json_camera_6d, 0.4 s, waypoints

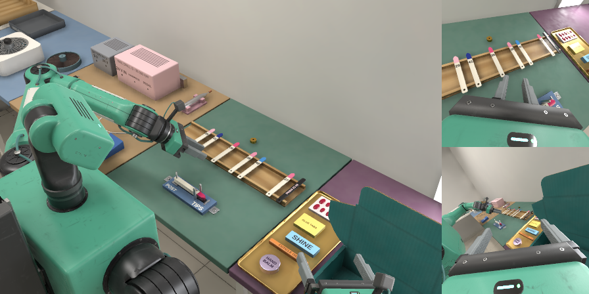R 213 222 967, -15 -50 85, 97 7 21, 110. L -60 14 1470, 75 41 52, 20 60 -77, 30. Base. Camera 1030, -3 -78 -63
{"right": {"position": [0.213, 0.222, 0.967], "rotation": [0.167, -0.860, -0.482, 0.975, 0.071, 0.211], "gripper": 0.110}, "left": {"position": [-0.060, 0.014, 1.470], "rotation": [0.631, -0.684, -0.366, 0.204, 0.601, -0.773], "gripper": 0.030}, "base": [0.000, 0.000, 0.000]}

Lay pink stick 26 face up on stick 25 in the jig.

{"right": {"position": [0.213, 0.222, 0.968], "rotation": [0.165, -0.860, -0.482, 0.975, 0.069, 0.210], "gripper": 0.110}, "left": {"position": [-0.019, -0.003, 1.521], "rotation": [0.499, -0.854, -0.148, 0.618, 0.470, -0.630], "gripper": 0.029}, "base": [0.000, 0.000, 0.000]}
